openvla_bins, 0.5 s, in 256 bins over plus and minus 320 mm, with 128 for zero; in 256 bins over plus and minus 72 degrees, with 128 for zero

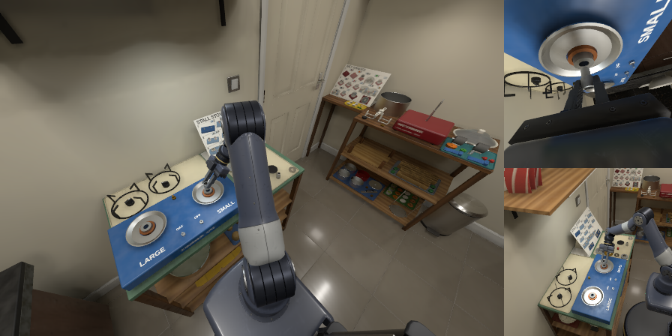R -207 71 768, -56 81 20, 61 56 -56, 22. Base. Camera 729, 0 -71 -71

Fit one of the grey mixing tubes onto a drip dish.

128 131 131 128 128 128 26 128 128 128
